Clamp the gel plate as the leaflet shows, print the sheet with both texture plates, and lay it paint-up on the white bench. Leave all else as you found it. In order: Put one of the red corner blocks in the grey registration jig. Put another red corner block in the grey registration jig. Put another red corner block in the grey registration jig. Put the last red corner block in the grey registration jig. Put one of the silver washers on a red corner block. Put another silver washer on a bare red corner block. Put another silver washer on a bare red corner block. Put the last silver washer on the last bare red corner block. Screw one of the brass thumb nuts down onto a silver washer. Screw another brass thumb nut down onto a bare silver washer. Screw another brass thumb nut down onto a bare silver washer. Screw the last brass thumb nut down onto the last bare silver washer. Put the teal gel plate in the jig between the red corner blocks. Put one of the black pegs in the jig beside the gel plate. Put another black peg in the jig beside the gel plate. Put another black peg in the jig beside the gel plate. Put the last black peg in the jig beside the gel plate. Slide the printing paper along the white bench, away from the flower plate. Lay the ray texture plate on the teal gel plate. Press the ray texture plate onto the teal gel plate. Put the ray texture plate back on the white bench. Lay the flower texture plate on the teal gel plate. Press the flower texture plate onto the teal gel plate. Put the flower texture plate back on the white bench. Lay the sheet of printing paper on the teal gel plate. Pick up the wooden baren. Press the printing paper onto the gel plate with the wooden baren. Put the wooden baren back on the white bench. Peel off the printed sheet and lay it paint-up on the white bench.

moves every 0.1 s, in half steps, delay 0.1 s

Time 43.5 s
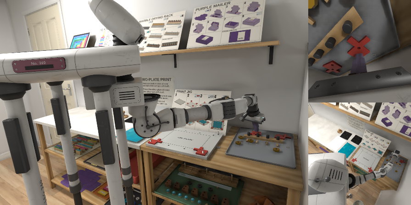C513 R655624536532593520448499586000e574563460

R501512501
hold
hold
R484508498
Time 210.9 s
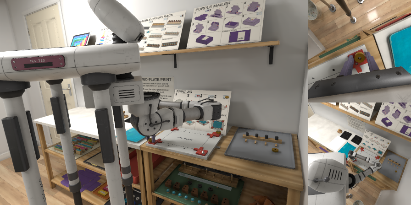C513 R486623521500600500413500549037e566567478

R500500500500394500500
R500500500500394500500e499496501
R500500500500394500500
R500500500501394499500
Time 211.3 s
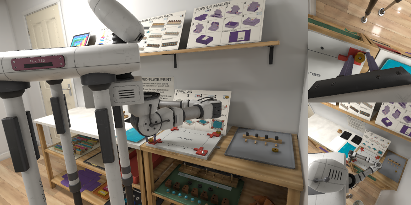C513 R486623521500600500402500482037e566566478

R500500500501394499500e499498501
R500500500500394500500
R500500500500394500500
R500500500500394500500
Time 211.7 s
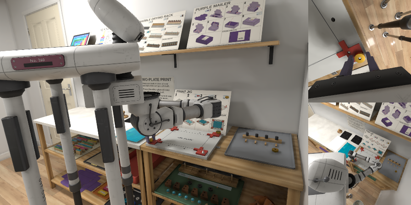C513 R486623521500600500443500418037e566565478

R500500500500394500500e500498500
R500500500500394500500
R500500500500394500500
R500498500500394500500
